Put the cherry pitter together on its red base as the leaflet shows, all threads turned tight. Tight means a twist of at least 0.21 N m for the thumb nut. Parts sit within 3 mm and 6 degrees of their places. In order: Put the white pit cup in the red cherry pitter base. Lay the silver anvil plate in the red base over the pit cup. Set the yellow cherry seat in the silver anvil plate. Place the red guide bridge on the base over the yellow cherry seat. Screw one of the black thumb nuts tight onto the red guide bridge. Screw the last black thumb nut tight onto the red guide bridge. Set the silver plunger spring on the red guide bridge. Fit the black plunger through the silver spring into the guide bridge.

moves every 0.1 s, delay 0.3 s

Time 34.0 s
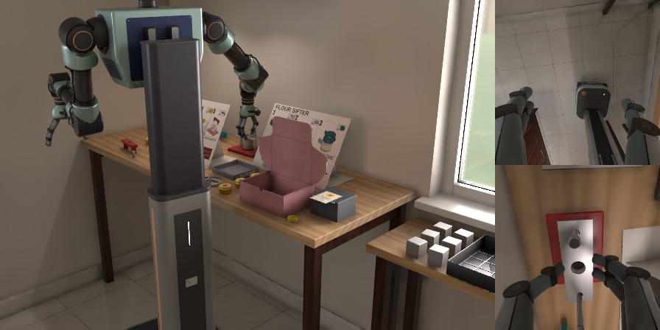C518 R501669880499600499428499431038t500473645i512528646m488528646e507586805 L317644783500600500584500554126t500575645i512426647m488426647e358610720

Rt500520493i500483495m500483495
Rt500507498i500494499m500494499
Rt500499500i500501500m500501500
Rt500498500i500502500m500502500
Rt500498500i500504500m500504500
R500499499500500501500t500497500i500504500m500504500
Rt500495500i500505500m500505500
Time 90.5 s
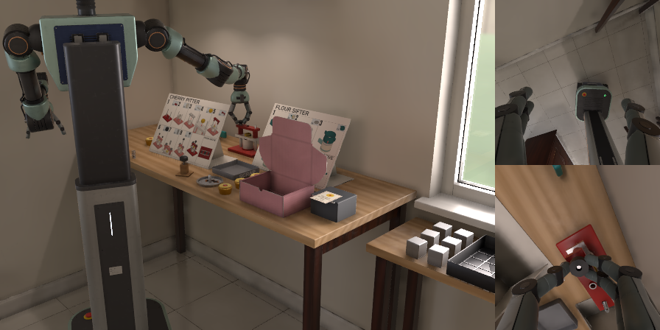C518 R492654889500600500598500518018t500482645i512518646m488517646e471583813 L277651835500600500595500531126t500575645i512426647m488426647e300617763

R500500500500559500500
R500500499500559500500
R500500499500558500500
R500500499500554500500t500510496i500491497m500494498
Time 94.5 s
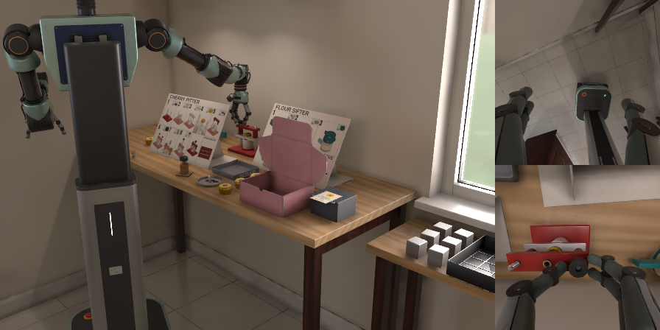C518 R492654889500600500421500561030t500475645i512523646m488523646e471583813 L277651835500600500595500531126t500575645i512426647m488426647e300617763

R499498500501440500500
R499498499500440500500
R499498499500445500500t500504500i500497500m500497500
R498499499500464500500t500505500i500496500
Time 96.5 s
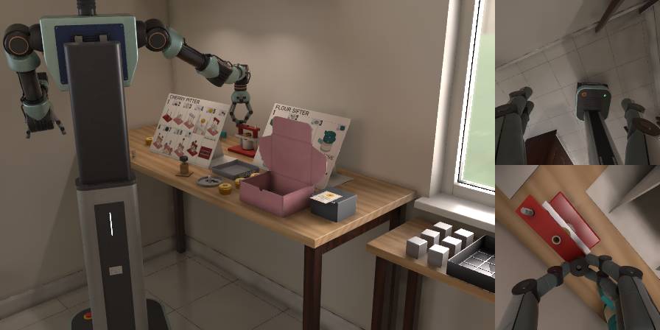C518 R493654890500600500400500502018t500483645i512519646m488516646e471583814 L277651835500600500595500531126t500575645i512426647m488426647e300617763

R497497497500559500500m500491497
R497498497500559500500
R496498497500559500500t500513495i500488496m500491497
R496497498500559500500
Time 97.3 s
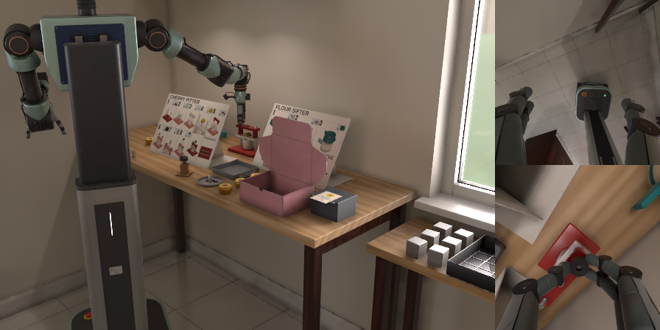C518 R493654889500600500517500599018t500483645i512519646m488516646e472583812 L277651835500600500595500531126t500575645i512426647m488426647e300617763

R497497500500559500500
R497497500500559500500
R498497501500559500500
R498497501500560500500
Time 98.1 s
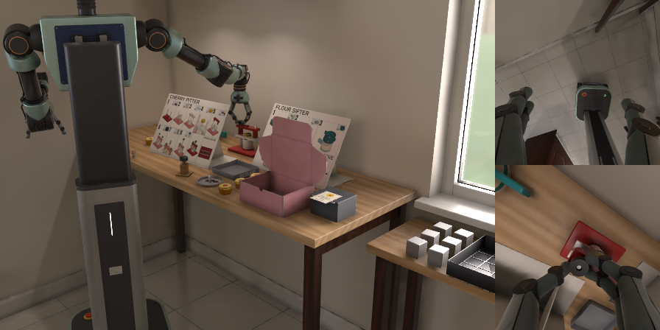C518 R492654889500600499595500467018t500483645i512519646m488516646e471583813 L277651835500600500595500531126t500575645i512426647m488426647e300617763

R500497500500554499500t500509497i500491498m500494498
R500497499500535499500t500503499i500497499m500498499
R499497499500514500500t500499500i500501500m500501500
Rt500498500i500502500m500502500
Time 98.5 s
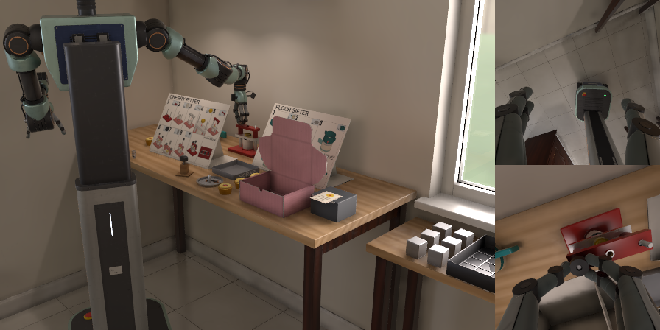C518 R492654890499600499547500412018t500483645i512519646m488516646e470583814 L277651835500600500595500531126t500575645i512426647m488426647e300617763

Rt500497500i500503500m500503500
Rt500496500i500503500m500503500
Rt500497500
R500499498500496500500t500497500i500500499m500502500
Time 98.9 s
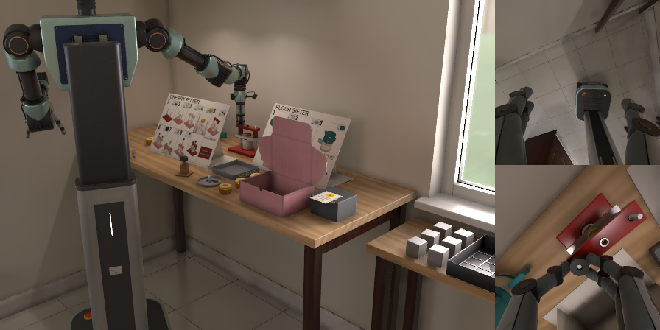C518 R492654890500600500507500400022t500481645i512521647m488519646e470583814 L277651835500600500595500531126t500575645i512426647m488426647e300617763

R499499498500476500500i500499500m500502500
R498499498501455500500t500498500
R498498497501443500500
R499498497500440500500
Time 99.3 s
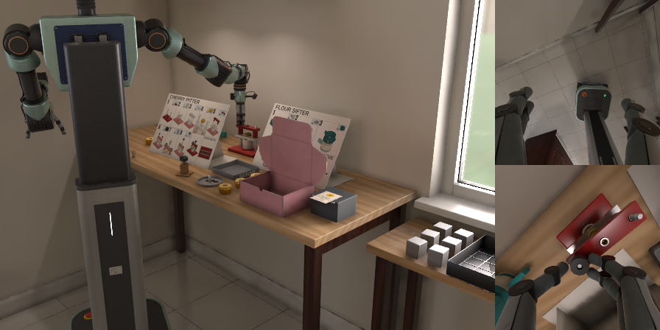C518 R492654890500600499509500400028t500478645i512524647m488521646e470583814 L277651835500600500595500531126t500575645i512426647m488426647e300617763

R499498497500441500500m500501500
R499499497500441500500
R499498497501440500500i500501500
R499498497500441501500
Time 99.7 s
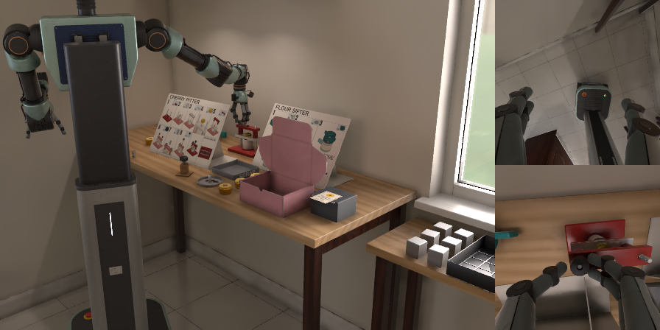C518 R492654890500600500574500433030t500476645i512523647m488523646e470583814 L277651835500600500595500531126t500575645i512426647m488426647e300617763

R500498497500442501500
R500499497500440501500
R500499498501440500500
R500499498501441500500
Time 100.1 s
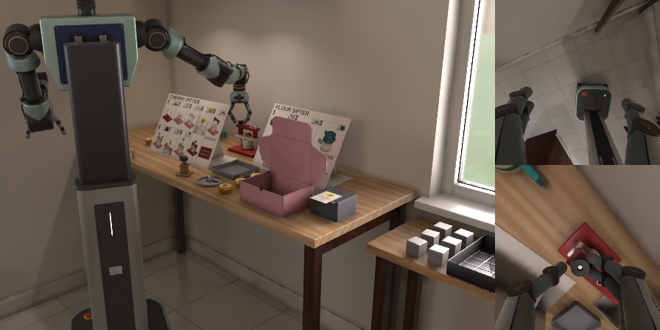C518 R491654889500600500599500512031t500476645i512523647m488524646e471583813 L277651835500600500595500531126t500575645i512426647m488426647e300617763

R501498498500441500500
R501498498500441500500
R500498499500441500500
R500498499500441500500
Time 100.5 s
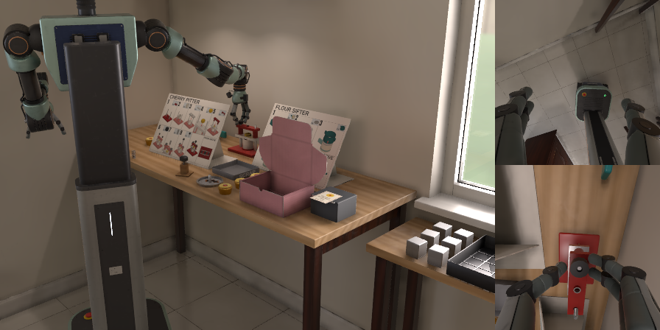C518 R492654889500600500564500577031t500476645i512524647m488524646e471583812 L277651835500600500595500531126t500575645i512426647m488426647e300617763

R500498499500441500500
R500499499500440501500
R500499499500440501500
R500499499500440500500
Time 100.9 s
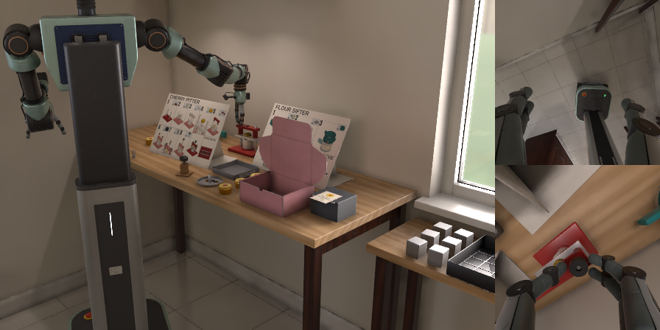C518 R492654889500600500473500596031t500476645i512524647m488524646e471583813 L277651835500600500595500531126t500575645i512426647m488426647e300617763

R500498500501440500500
R499498500501440500500
R499498499500440500500
R499498499500440500500
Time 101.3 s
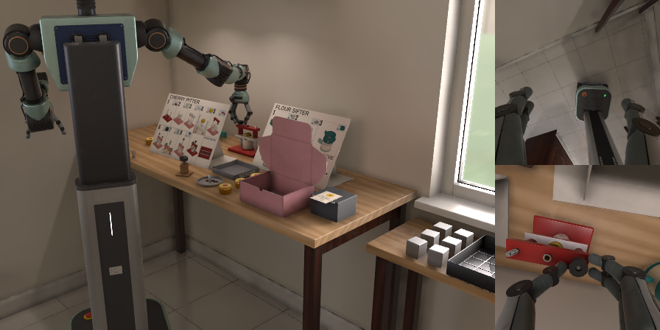C518 R493654889500600499410500543031t500476645i512524647m488524646e471583814 L277651835500600500595500531126t500575645i512426647m488426647e300617763

R498498500500441500500
R498498500500444500500t500504500i500495500m500497500
R499498499500464500500m500496500
R499499498t500504500i500495500m500496500
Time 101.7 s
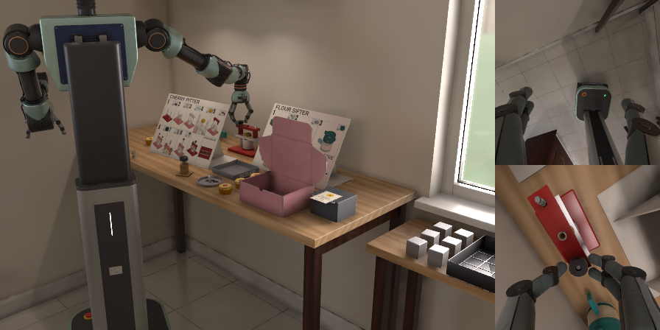C518 R493654890500600500409500459031t500476645i512524647m488524646e470583814 L277651835500600500595500531126t500575645i512426647m488426647e300617763

Rt500504500i500499499m500496500
Rm500496500
Rt500504498i500495498m500497499
Rt500509497i500490498m500494498
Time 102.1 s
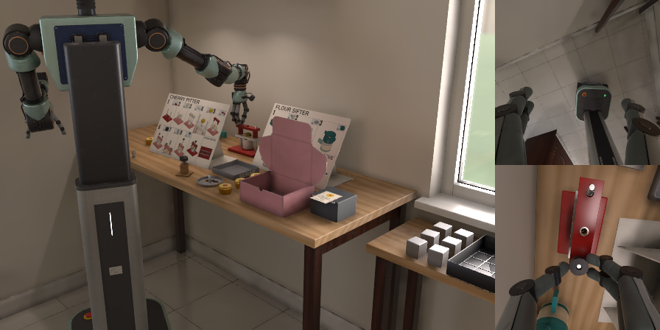C518 R492654890500600499443500418024t500479645i512521647m488520646e470583814 L277651835500600500595500531126t500575645i512426647m488426647e300617763

Rt500510496i500489497m500493497
R499498498500504500500t500512495i500488496m500492497
R500498498500524500500m500493498
R500498498500545500500i500488497m500493498
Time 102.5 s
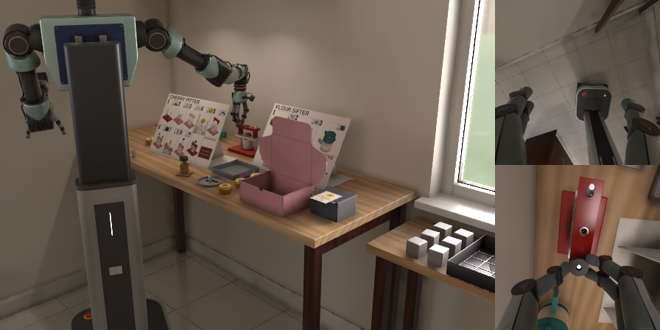C518 R492654890500600499442500418019t500482645i512519646m488517646e470583814 L277651835500600500595500531126t500575645i512426647m488426647e300617763

R500497497501556500500t500512496
R500498497500560499500
R500498497500559499500t500514494i500487495m500492497
R499498497500559500500t500515494m500491497
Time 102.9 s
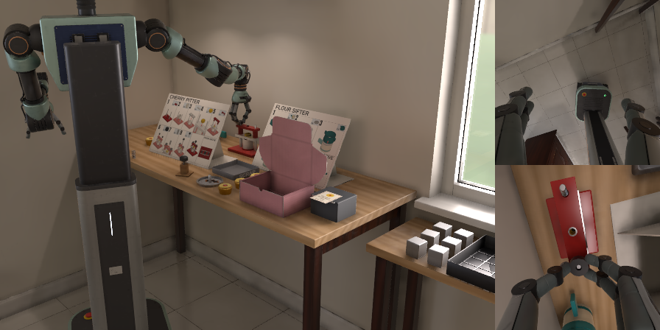C518 R492654890500600499419499441018t500483644i512519646m488516645e470583814 L277651835500600500595500531126t500575645i512426647m488426647e300617763

R499498496500559500500t500514494m500492497
R498498496500558500500i500488496m500493497
R498498496500560499500t500513495m500493498
R497498496500559500500i500489496m500494498
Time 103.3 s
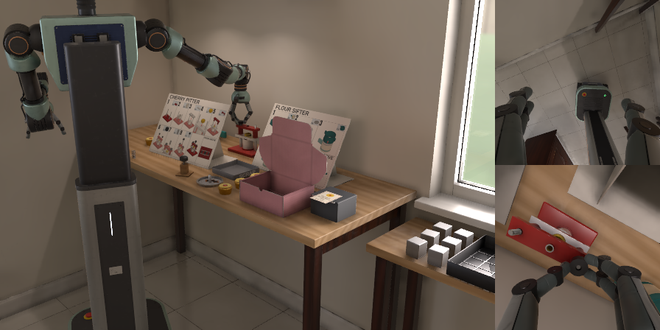C518 R493654889500600500406500533017t500482645i512518646m488515645e471583814 L277651835500600500595500531126t500575645i512426647m488426647e300617763

R497498497500560500500t500512495
R497498497500558500500
R496498498500559500500
R496498498500560500500
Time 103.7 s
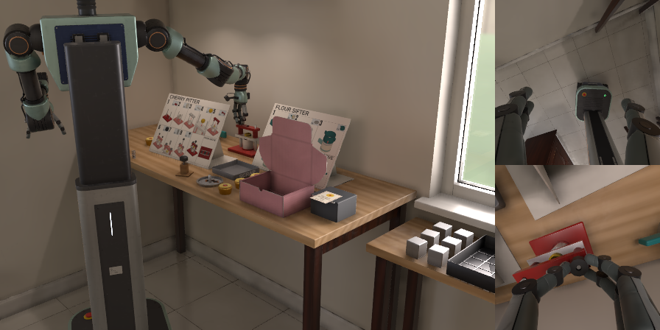C518 R493654889500600500455500589018t500482645i512518646m488516646e471583813 L277651835500600500595500531126t500575645i512426647m488426647e300617763

R496498498500560500500
R496498499500558500500
R496498500500559500500
R497498500500560500500
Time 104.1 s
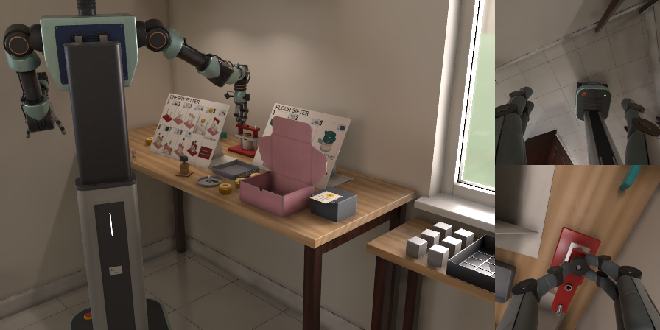C518 R492654889500600500548500588018t500483645i512519646m488516646e471583812 L277651835500600500595500531126t500575645i512426647m488426647e300617763

R497498500500560500500
R497498501500560500500
R498498501500560500500
R498498501500558500500
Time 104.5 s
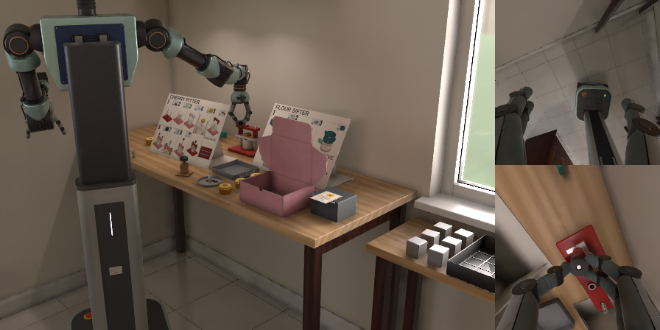C518 R492654889500600500598500522018t500483645i512519646m488516646e471583813 L277651835500600500595500531126t500575645i512426647m488426647e300617763

R499498501500560499500
R499498500500559499500
R500498500500558500500
R500498500500554500500t500509497i500490497m500494498
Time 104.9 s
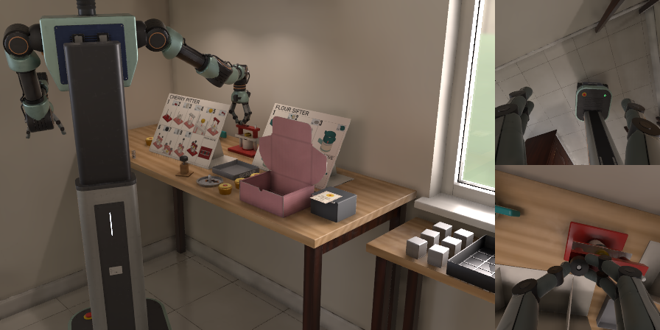C518 R492654889500600500580500439018t500483645i512519646m488516646e470583814 L277651835500600500595500531126t500575645i512426647m488426647e300617763

R500498500500536500500t500503499i500497499m500498499
R499498499501514499500t500499500i500501500m500501500
Rt500498500i500502500m500502500
R499498499500500500500t500497500i500503500m500503500
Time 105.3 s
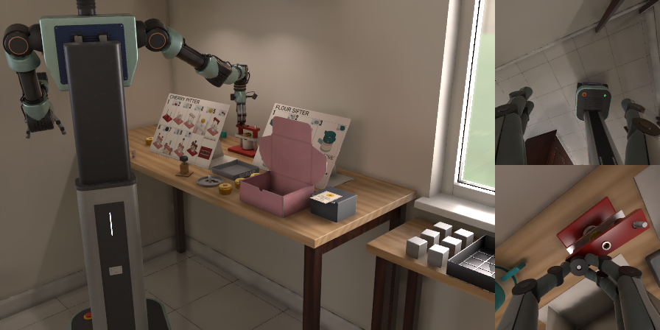C518 R492654890500600499519499402018t500483645i512519646m488516646e470583814 L277651835500600500595500531126t500575645i512426647m488426647e300617763

Rt500497500i500503500m500503500
hold
R499498498500496500500
R499498497500476500500t500498500m500502500
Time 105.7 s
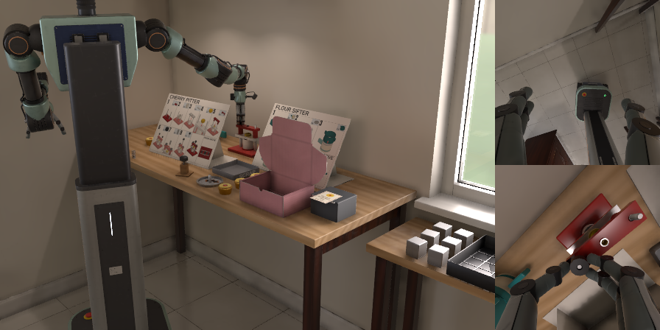C518 R492654890500600500507500400024t500480645i512523647m488519646e470583814 L277651835500600500595500531126t500575645i512426647m488426647e300617763

R499498497501455500500t500498500
R499499497501444500500m500502501
R499499497500441500500t500498501
R498498498500441500500
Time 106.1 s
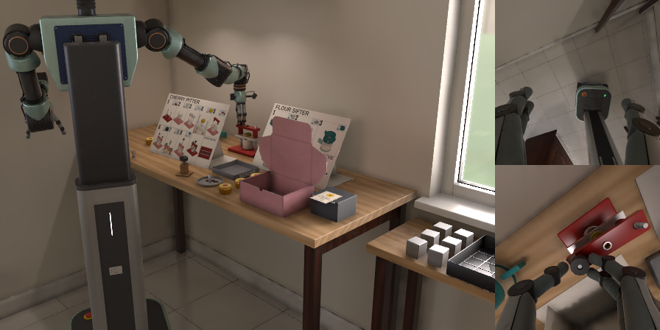C518 R492654890500600499530500405028t500478645i512524647m488521646e470583814 L277651835500600500595500531126t500575645i512426647m488426647e300617763

R498498498500440500500t500499500
R499498497500440500500
R500498497500441501500
R500498497500441501500
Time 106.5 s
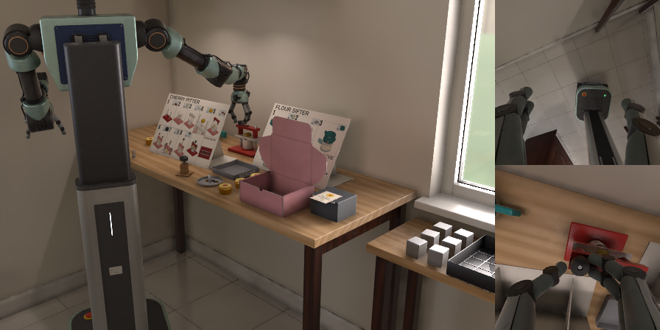C518 R491654890500600500586500450031t500476646i512524647m488523647e470583813 L277651835500600500595500531126t500575645i512426647m488426647e300617763

R500499497500442500500
R500499497501442500500
R500498498500442501500
R501498498500441501500
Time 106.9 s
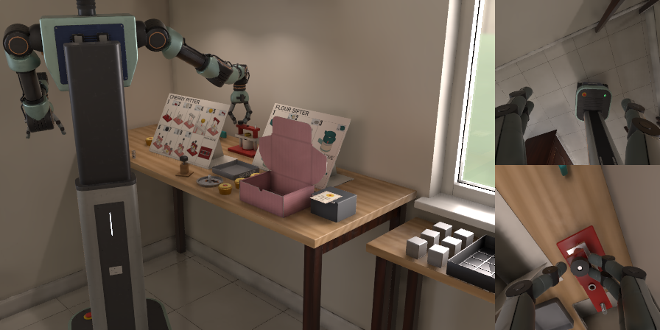C518 R491654889500600500590500544031t500475645i512524647m488523647e471583813 L277651835500600500595500531126t500575645i512426647m488426647e300617763

R500499498500442500500
R501499498501440500500
R500498499501439500500
R501498499500440500500
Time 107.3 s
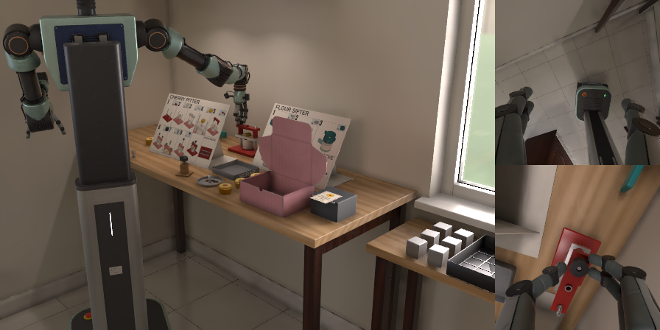C518 R492654889500600500527501596031t500475645i512524647m488523647e471583813 L277651835500600500595500531126t500575645i512426647m488426647e300617763

R500498499500440500500
R499499500500441500500
R500499500500440500500
R500498499500441500500
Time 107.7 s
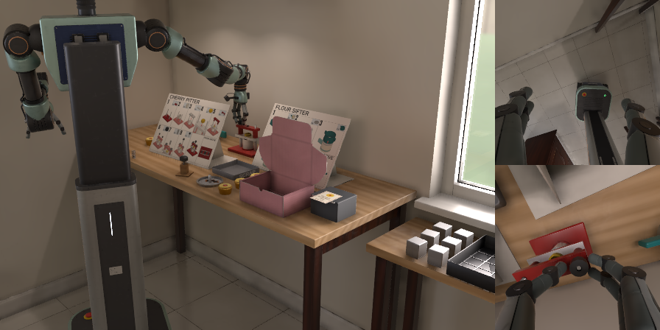C518 R493654889500600500444500583031t500475645i512524647m488523647e471583813 L277651835500600500595500531126t500575645i512426647m488426647e300617763

R499498499500441500500
R499498500500442500500
R499498500500440501500
R499498500500441501500
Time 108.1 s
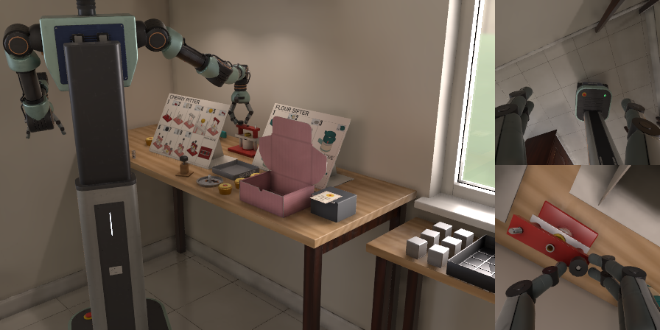C518 R493654889500600500401500511031t500475645i512524647m488523647e471583814 L277651835500600500595500531126t500575645i512426647m488426647e300617763

R498499499501445500500t500504500i500495500m500495500
R498499498501465500500m500494500
Rt500504501i500495500m500494500
R500498498500498500500t500504501i500495500
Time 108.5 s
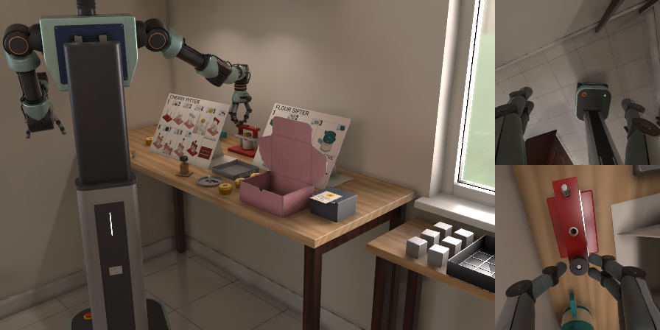C518 R493654890500600499420499439031t500475645i512524647m488523647e470583815 L277651835500600500595500531126t500575645i512426647m488426647e300617763

R500498499t500502499i500497499m500498499
Rt500506497i500495498m500495498
R499498499500504500500t500507496i500493497m500493497
R500498498500524499500t500507497i500492497
